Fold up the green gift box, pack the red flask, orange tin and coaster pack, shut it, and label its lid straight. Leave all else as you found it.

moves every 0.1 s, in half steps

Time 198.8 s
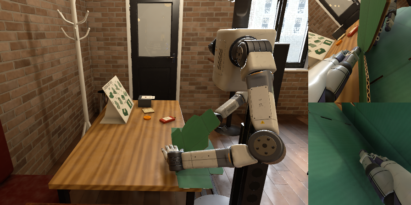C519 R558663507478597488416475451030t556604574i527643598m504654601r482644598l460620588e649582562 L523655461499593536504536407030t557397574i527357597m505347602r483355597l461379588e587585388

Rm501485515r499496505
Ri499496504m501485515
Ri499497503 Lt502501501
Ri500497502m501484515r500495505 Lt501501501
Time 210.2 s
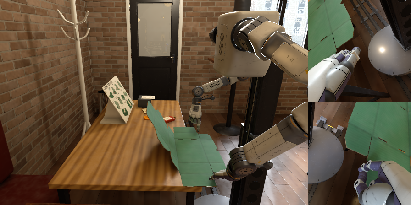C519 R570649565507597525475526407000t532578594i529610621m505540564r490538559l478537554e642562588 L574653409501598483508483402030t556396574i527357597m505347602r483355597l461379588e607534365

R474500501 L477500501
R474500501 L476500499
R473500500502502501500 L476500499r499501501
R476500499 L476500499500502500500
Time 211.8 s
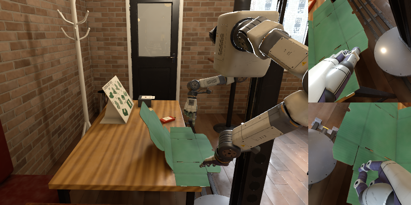C519 R562636560507596525474526407000t532578594i529610621m505540564r490538559l478537554e638565588 L564640415501598482507482402030t556396574i527357597m505347602r482356598l461380588e601528361

hold
hold
R477508471492502501500 L525506533506494502500
R458514439485502504500 L551512565510488503500
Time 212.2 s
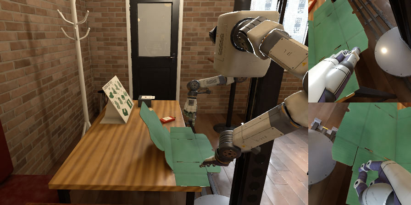C519 R560637558507597523473524407000t532578594i529610621m505540564r490538559l478537554e637567587 L565641417501599484509484402030t556396574i527357597m505347602r482356598l461379588e602529362

R449516425482502507500 L565516580513484502500
R449518425482504507500e463540455 L563516579513484502500
R449518425484504505500e461538451 L563516579513486502500
R449518425484504505500e459534455 L563514579513486502500
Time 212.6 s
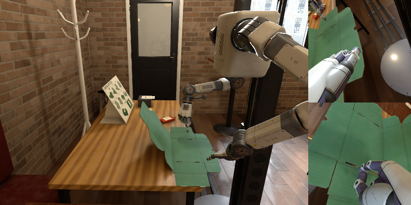C519 R549641542503599511470512405000t532578594i529610621m505540564r490538559l478537554e629575578 L579644434501600493520493402030t556396574i527357597m505347602r482356598l461379588e615536368

R449518428482502507500e461530459 L562514578515484504500
R449518428481502506500e455526477 L563516579515484504500
R455520427484502505500e454520488 L563516576513486502500
R459526427486502505500e454518496 L562518578512484501500
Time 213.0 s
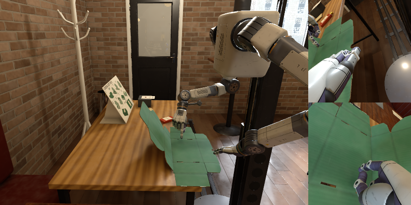C519 R538645526500600499469499405000t532578594i529610621m505540564r490538559l478537554e619581572 L592648451499600503531504405030t556396574i527357597m505347602r482356598l461379588e630542378

R476534438e462514497 L550532577508482503500
R491540451496502502500e476510489 L543546579503478502500
R501536476e490504487 L539552579500476500500
R502528494 L536554576500478500500
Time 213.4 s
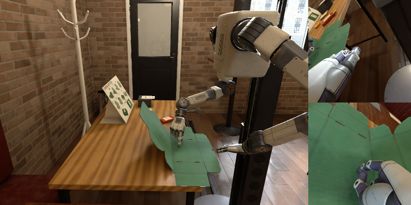C519 R535652515498600495467494406000t532578594i529610621m505540564r490538559l478537554e613583570 L602656468497600506545507411030t556396574i527357597m505347602r482356598l461379588e645550397

R502528504 L514564568500482500500
R502534504 L491568556500486500500
R500530503 L485546531501492498500
R502526501i499495502 L492516507
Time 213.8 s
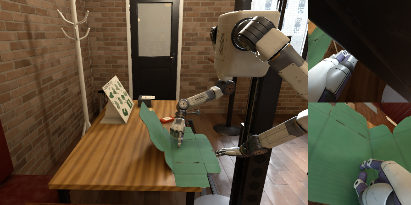C519 R535654515497599490467489406000t532578594i531617618m505540564r490538559l478537554e612583571 L603668480496600505554507416030t556396574i527357597m505347602r482356598l461379588e645560412

Ri498494503
Ri497493503
Ri497492504
Ri497490505 Ll500501500
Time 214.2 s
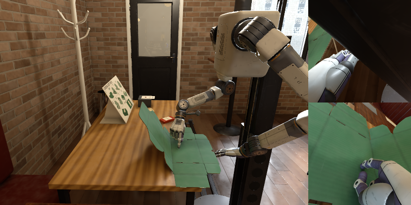C519 R535655515497599489468489406000t532578594i530618617m505540564r490538559l478537554e612583571 L603669480496600506554507416030t556396574i527357597m505347602r482356598l461379588e645560411

Ri497488505 L495498496
Ri497487505
Ri497486506 Ll499496495
Ri497485506
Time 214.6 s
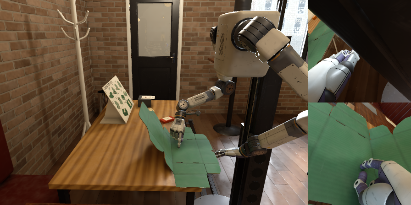C519 R535654515497599489468489406000t532578594i530617618m505540564r490538559l478537554e612583571 L603668479496600506554507416030t556396574i527357597m505347602r482356598l461381590e645560411

Ri497485506
Ri497484506
Ri497483507 L484498501
Ri497482507 L465494504
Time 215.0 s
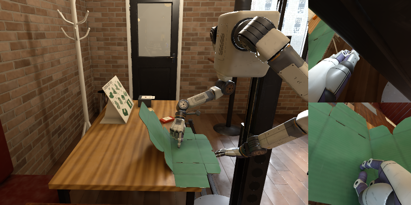C519 R535654515497599489468488406000t532578594i530616618m505540564r490538559l478537554e612583571 L602668479496600506554507416030t556396574i527357597m505347602r482356598l461380588e645560411

Ri496481507 L455484507
Ri496479507 L464474505
Ri496479507 L476462505e529482524
Ri498477507 L483450503l498496495
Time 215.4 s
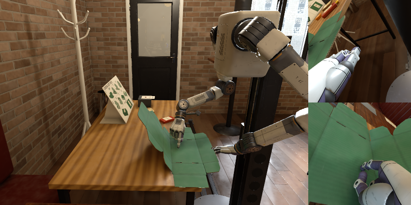C519 R535654514496599489467488406000t532578594i527615619m505540564r490538559l478537554e612583571 L596664480496600506554507416030t556396574i527357597m505347602r482356598l462381590e648559415

Ri498476507 L482444504l497496494
Ri498476507 L479446502l497496493
Ri498475507 L469450502l498496493
Ri498474507 L458458499l498496493
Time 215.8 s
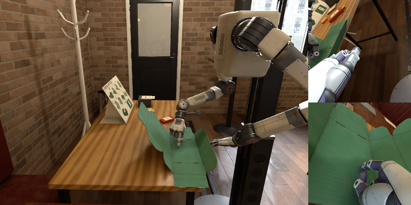C519 R534654514496599489467488406000t532578594i528614620m505540564r490538559l478537554e612583571 L592653481497600506554507416030t556396574i527357597m505347602r482356598l461380589e654554418

Ri498474507 L450466500l498496492
Ri498473507 L443474503
L440484503l497496491
Ri498473507 L436494502l497497494e480530520
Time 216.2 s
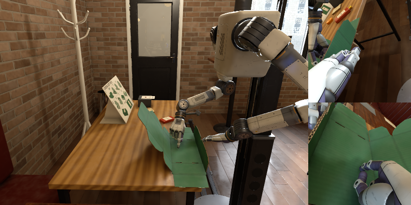C519 R534654514496599488467488406000t532578594i528613620m505540564r490538559l478537554e612583571 L582648480497600506554506416030t556396574i527357597m505347602r482356598l462380585e653557421

L438506504l496495493e474536518
Ri498473506 L442518502l496497496
Ri498471506 L454520501500498500500r499499499l497497497
L474514501l500500502
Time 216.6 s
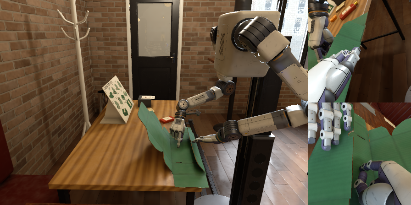C519 R534654514496599488467488406000t532578594i528612621m505540564r490538559l478537554e612583571 L572650481496600506554508416030t556396574i527357597m505347602r486356599l458375580e647564424

Lr496498498l502501504
Lr495499498
Ll501502503
Ri498471505 Lr494499499l500501502
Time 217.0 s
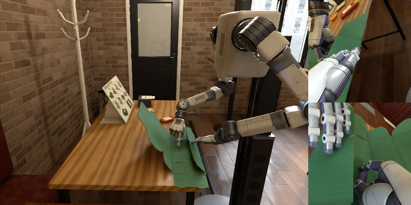C519 R534654514496599488467488407000t532578594i529611621m505540564r490538559l478537554e612583571 L571651481496600506554508416030t556396574i527357597m505347602r486355597l460376583e646564424

Lr493500500
hold
Ri498471505 L507494500r493501500
Ri498470505 L530480500
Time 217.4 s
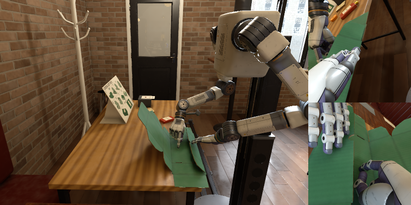C519 R534654514496599488467488407000t532578594i529611621m505540564r490538559l478537554e612584571 L572650481495600506554508416030t556396574i527357597m505347602r483354596l460377585e647564423

L553476499r494501501
Ri497470506 L564484498
L567496497r498501502
L567508500r501501501
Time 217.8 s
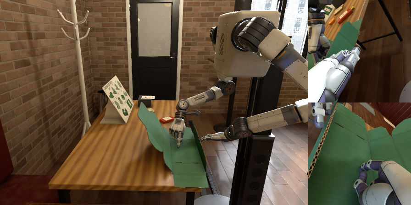C519 R534654514496599488466488407000t532578594i529611621m505540564r490538559l478537554e612584571 L584647480496600506554507416030t556396574i527357597m505347602r477355597l460377585e654555421

Ri497469506 L549500484500506500500r504500500e511470466
L521476451500518500500r504500500
L499456427498526499500
Ri497468506 L492452420500528497500r502500500
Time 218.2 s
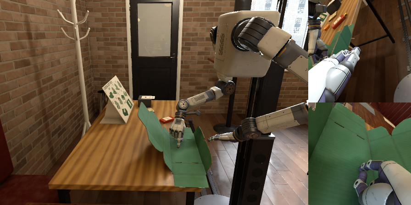C519 R534654514496599488467488407000t532578594i529611621m505540564r490538559l478537554e612584571 L591643472496600506545507411030t556396574i527357597m505347602r481355598l460377585e653548406

L482458420501526498500r501500500
L467472423501520498500e427470394
Ri497469505 L453486426500514500500e423476413
L445496427498508499500
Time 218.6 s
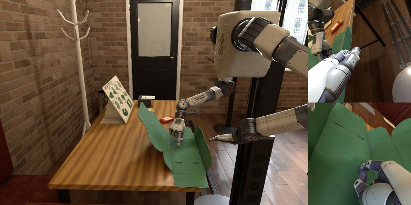C519 R534654514496599488467488407000t532578594i529610621m505540564r490538559l478537554e612583571 L585636455498600507531508405030t556396574i527357597m505347602r482355598l460377585e638541383

Ri497468505 L440500426498506499500
L440500426500506500500
L439500425500506500500e418468447
L439502428500506500500e437474464
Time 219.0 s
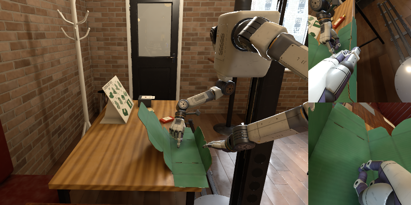C519 R534653513496599488467487407000t532578594i529610621m505540564r490538559l478537554e612583571 L573636439498600507527507404030t556396574i527357597m505347602r482355597l460377585e619535369

Ri496469505 L441500429500506500500e459482477
L442500427498506499500e474492488
L454500444e486498495
L476500472500502500500e494500498
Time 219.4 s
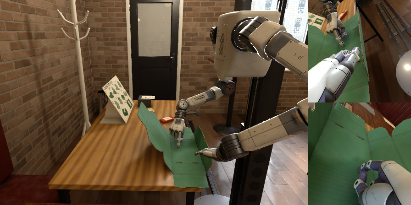C519 R534653513496599488467487407000t532578594i529610621m505540564r490538559l478537554e612583571 L561636424498600507523507403030t556396574i527357597m505347602r482355597l460377585e613533365

L494500495
hold
hold
hold
hold
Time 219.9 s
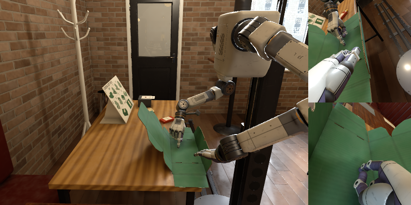C519 R534653513496599488467487407000t532578594i529610621m505540564r490538559l478537554e612583571 L561636424498600507522507403030t556396574i527357597m505347602r482355597l460377585e613533365

L499502504
hold
hold
hold
Lt500500501i500501502m500501502
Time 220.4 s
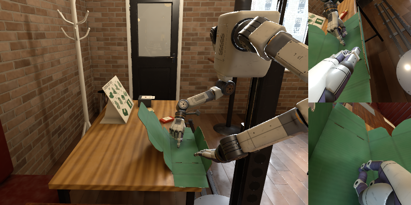C519 R534653513496599488467487407000t532578594i529610621m505540564r490538559l478537554e612583571 L561636424498600507522507403030t556396574i527357597m505347602r482355597l460377585e613533366

Lt500505507i501507507m500520516r500510509l501502502
Lt496512513i502519517m500577521r503555524l502520515
Lt488518516i502524518m500607484r507598500l511564515
Lt478519513i501525516m501586448r507591457l517582481
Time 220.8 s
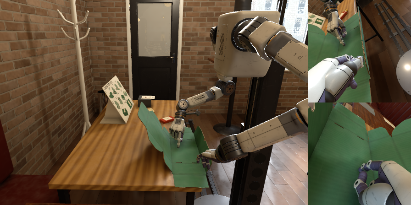C519 R534653513496599488467487407000t532578594i529610621m505540564r490538559l478537554e612583571 L561636424498600507522507403000t547411590i529378615m505444609r492435614l467421604e613533366

Lt482514507m500537447r499552442l514560455
Lr500512462l509523459
Li500503501m500501493r502500485l503501480
Lm500499494
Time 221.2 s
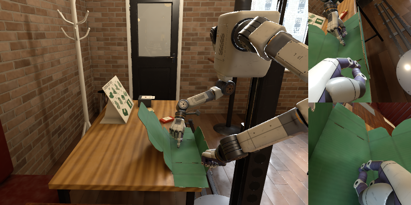C519 R534653513496599488467487407000t532578594i529610621m505540564r490538559l478537554e612583571 L561636424498600507522507403000t533421594i529390621m505461568r490463561l478463557e613533366

L478508499503500500500r500499497l500499497
L445522497512500501500t500501500r500499498
Ri497468505 L419530495518502503500
L412532495519502504500l500500499
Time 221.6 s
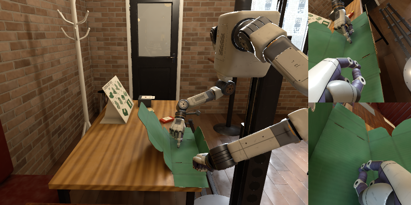C519 R534653513496599488467487407000t532578594i529610621m505540564r490538559l478537554e612584571 L549641423496599516521516404000t533422594i529390621m505459564r490462559l478463555e612543370

L411532496519502504500
L411534496518502503500
Ri497469505 L412534495518504503500
L412534495519502504500
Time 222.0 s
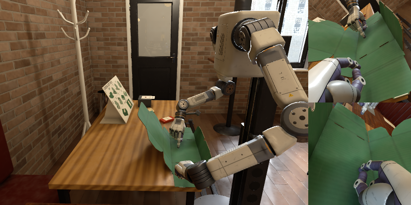C519 R534653513496599488467487407000t532578594i529610621m505540564r490538559l478537554e612584571 L531648423494595530519530407000t533422594i529390621m505459564r490462558l478463554e601560380

L411534496518502503500
L411532499515502504500
L416524510510502503500
L421514529506500502500
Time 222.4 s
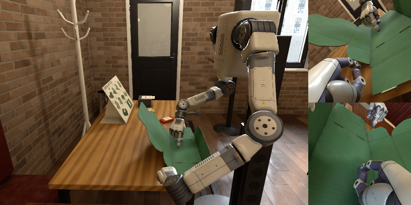C519 R534653513496599488467487407000t532578594i529610621m505540564r490538559l478537554e612583571 L513653424492591540517541410000t533422594i529390621m505459564r490462558l478463554e582570391

L439508552e447512531
L467508575
L499500562
L527486525498498499500
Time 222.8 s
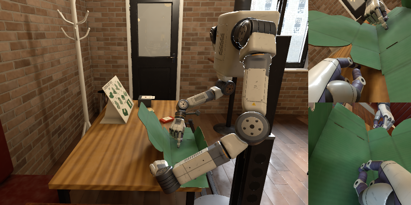C519 R534654513496599488467487407000t532578594i529610621m505540564r490538559l478537554e612583571 L508653437492591540517541410000t533422594i529390621m505459564r490462558l478463554e576573396

L542474494496492499500
L549472491491484498500
L552474501490478497500
L552478511490476497500
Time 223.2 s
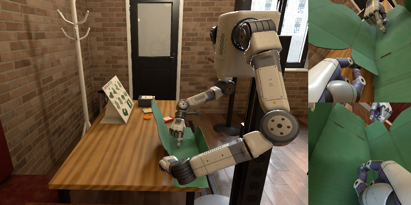C519 R534653513496599488467487407000t532578594i529610621m505540564r490538559l478537554e612583571 L518648435489594533529535411000t533422594i528390621m505459564r490462558l478463554e592569388

L551484518491476496500i501500500
L551488522489476494500e559466471
L549492528489476494500e547466473
L547494534489476494500
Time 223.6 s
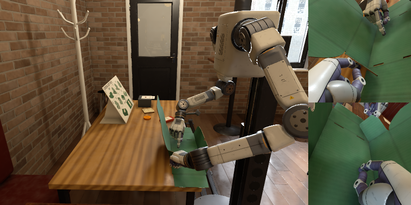C519 R534653513496599488467487407000t532578594i529610621m505540564r490538559l478537554e612584571 L529645440488597523546526415000t533422594i528391621m505459564r490462558l478463554e605562382

L540496540489476494500i501499500
L537500545489478494500
L529500551492478494500e528508516
L517498555492478494500e559538558
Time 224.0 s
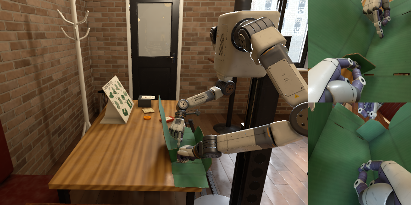C519 R534653513496599488467487407000t532578594i529610621m505540564r490538559l478537554e612584571 L536645449489598515560518422000t533422594i528391622m505459564r490462558l478463554e610559381

L504498555490474493500e576558599
L495504554487472490500e574564625
L488510550488472489500e555560630
L475518544492480491500i501498499
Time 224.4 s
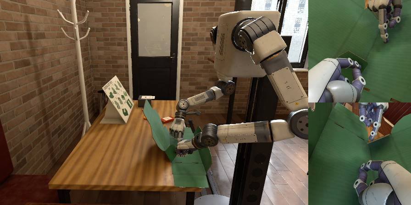C519 R534653513496599488467487407000t532578594i529610621m505540564r490538559l478537554e612583571 L535646460493600506575509434000t533422594i529391622m505459564r490462558l478463554e624571404

L471520536494488495500
L479514519
L495498504
L511470488502502501500
